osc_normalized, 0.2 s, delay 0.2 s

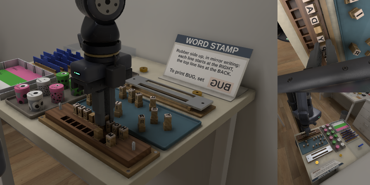R 291 -225 48, 0 0 -100, 92 -39 0, 12. Base. Camera -165 -457 333, 86 30 -41, 34 -94 1

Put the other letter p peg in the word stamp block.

[0.002, -0.001, -0.008, 0.000, 0.000, 0.000, 0.83, 0.000, 0.000, 0.000]
